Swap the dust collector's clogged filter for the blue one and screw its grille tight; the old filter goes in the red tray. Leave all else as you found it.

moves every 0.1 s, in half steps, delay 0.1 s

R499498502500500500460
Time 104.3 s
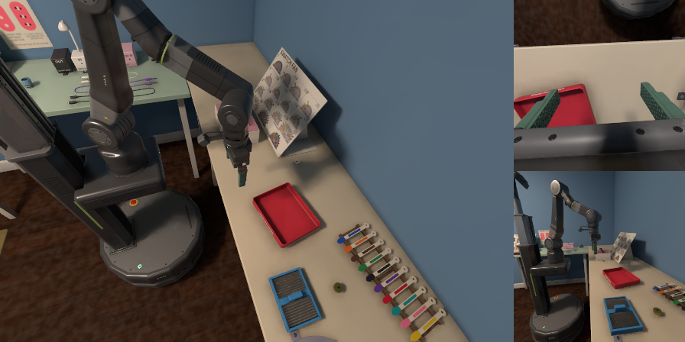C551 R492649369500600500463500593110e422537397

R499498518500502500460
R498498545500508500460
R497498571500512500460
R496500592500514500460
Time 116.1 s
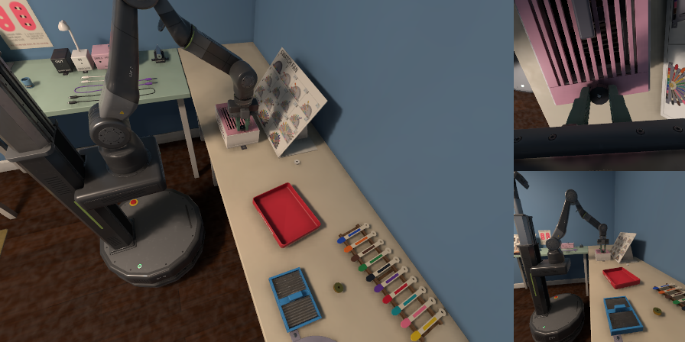C551 R495666437500600500596500527024e430543424

R497498501500410500500
R497496501500392500500
R497496501500388500500
R497494501500388500500
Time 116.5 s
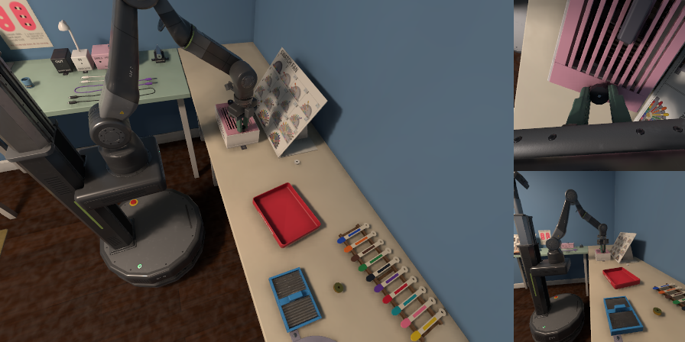C551 R495666437500600500551500586024e430543424

R498494499500388500500
R498492499500388500500
R497492498500388500500
R496492500500388500500
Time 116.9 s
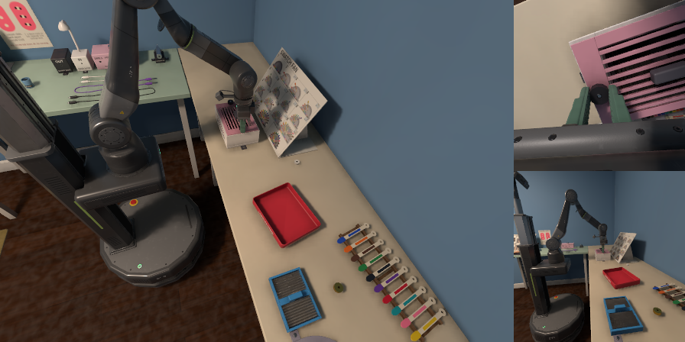C551 R495666437500600500468500595024e430543424

R497492498500388500500
R497492498500388500500
R497492498500388500500
R497492498500388500500
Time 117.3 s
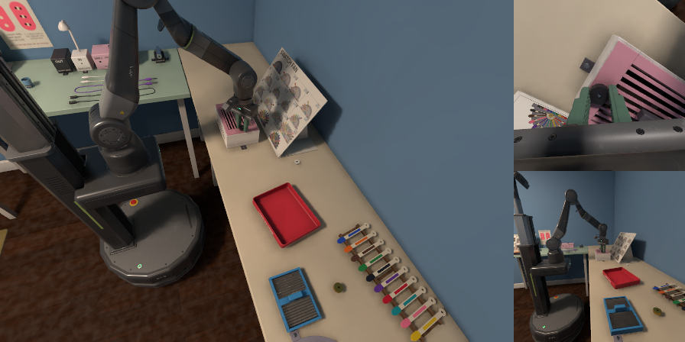C551 R495666438500600501412500547024e430543424

R498492499498388499500
R498492499498388499500
R498492499498390499500
R498492499498390499500
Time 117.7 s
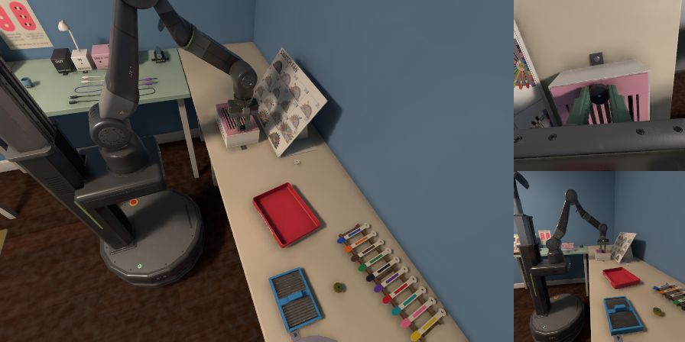C551 R495666438500600501407500465024e430543424

R498492499498388499500
R498492499500388500500
R498492499501388498500
R498492499501388498500
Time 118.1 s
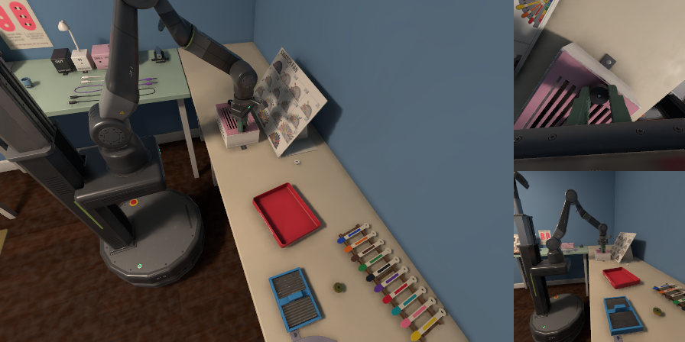C551 R495666437500600500476500403024e430543424

R498492499501396498500
R498492499501436498500
R498492499501478498500
hold
